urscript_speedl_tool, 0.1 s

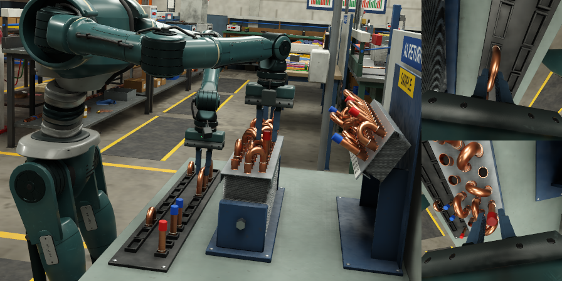R 150 284 1401, 0 100 0, 98 0 -17, 25. L 6 466 1721, -1 100 0, -99 -1 17, 15. Base. Camera 536, 1 21 98, 100 -6 0

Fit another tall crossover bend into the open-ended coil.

speedl(in_tool([0.001, -0.001, -0.061, 0.00, 0.00, 0.00]), a=5) # right
rq_move(196) # right
speedl(in_tool([0.005, -0.007, -0.070, 0.00, 0.00, 0.00]), a=5) # left
rq_move(255) # left
set_base([0.000, 0.000, 0.00])
